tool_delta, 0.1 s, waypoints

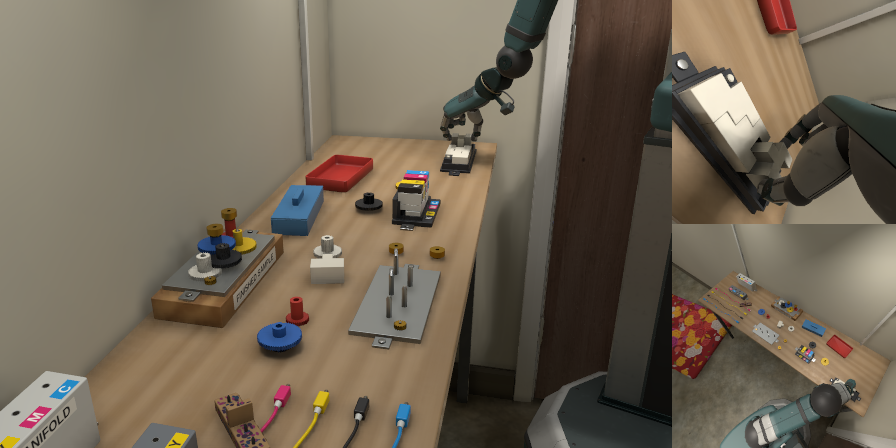R 287 444 1534, 13 89 43, -97 2 25, 27, tips 14 17 125, 15 74 125, 6 45 63. Base. Camera 499, -1 40 92, 100 3 0

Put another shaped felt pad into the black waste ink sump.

R509501509499501502486t501507499i500493499m500500500 B499500500
